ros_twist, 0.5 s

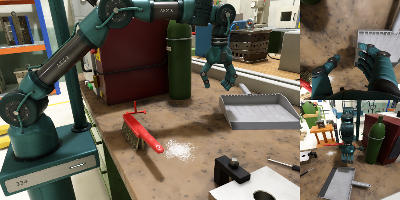R 226 682 989, -1 -1 -100, 47 88 -1, 49, tips 0 -37 145, 35 31 147, 12 31 147, -12 31 147, -35 31 147. Camera 844 131 1244, -86 37 -36, 41 91 -6

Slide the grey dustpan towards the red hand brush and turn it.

twist: {linear: {x: 0.012, y: 0.042, z: -0.037}, angular: {x: 0.01, y: -0.02, z: -0.08}}
gripper: {position: 0.039}
thumb: {thumb_x: 0.000, thumb_y: 0.004, thumb_z: 0.002}
index: {index_x: 0.000, index_y: 0.005, index_z: 0.000}
middle: {middle_x: 0.000, middle_y: 0.005, middle_z: 0.000}
ring: {ring_x: 0.000, ring_y: 0.005, ring_z: 0.000}
little: {little_x: 0.000, little_y: 0.005, little_z: 0.000}
